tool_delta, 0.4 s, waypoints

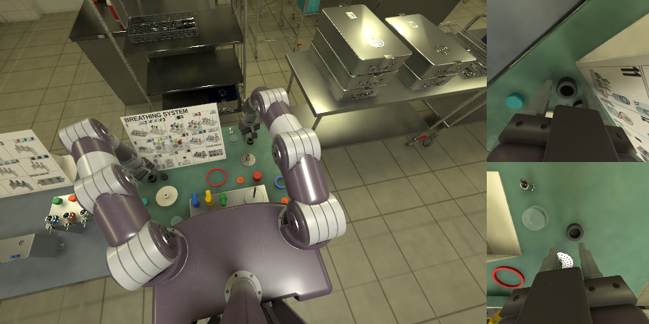R 29 809 576, -1 100 0, 91 1 41, 42. L -463 861 370, 0 100 1, 55 0 83, 60. Base. Camera 889, 0 88 47, 100 0 0

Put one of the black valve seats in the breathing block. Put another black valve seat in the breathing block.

R517521505499501523500 L500500500500500500500 B500500500
